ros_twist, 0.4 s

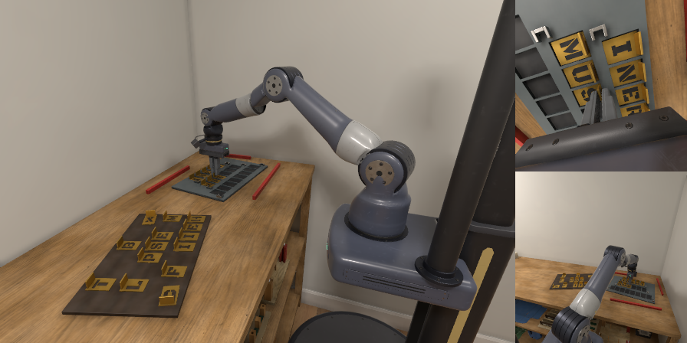R 653 -210 26, 0 0 -100, 99 -14 0, 7. Base. Camera 161 730 468, 29 -88 -39, -95 -32 1

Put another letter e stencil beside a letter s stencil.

twist: {linear: {x: 0.000, y: 0.000, z: 0.015}, angular: {x: 0.00, y: 0.00, z: 0.00}}
gripper: {position: 0.017}
cmd_vel: {linear: {x: 0.000, y: 0.000}, angular: {z: 0.000}}
